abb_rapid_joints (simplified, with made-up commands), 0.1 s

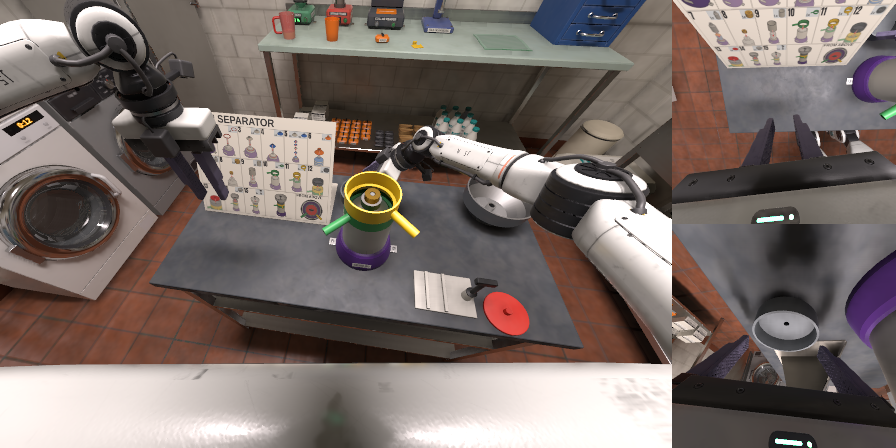R joints 73 19 -94 43 -62 46 -56, 674 -79 69, 27 55 -79, -90 44 0, 128. L joints 94 51 -85 101 -87 97 -132, 468 256 249, 1 0 -100, -3 -100 0, 35. Torso joints 350. Base. Camera 143 0 588, 58 0 -81, 0 -100 0
T_ROB_R: MoveAbsJ [73.3,19.0,-93.9,42.8,-61.8,45.6,-56.3], v10, fine, tool0;
T_ROB_R: g_MoveTo 128.0;
T_ROB_L: MoveAbsJ [93.7,51.3,-85.2,101.0,-86.8,96.9,-131.7], v10, fine, tool0;
T_ROB_L: g_MoveTo 35.5;
Set_torso [349.6];
Set_base [0.0,0.0,0.0];

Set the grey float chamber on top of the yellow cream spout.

T_ROB_R: MoveAbsJ [70.8,16.8,-92.6,38.2,-61.0,45.4,-59.9], v200, fine, tool0;
Set_base [0.0,0.1,0.0];
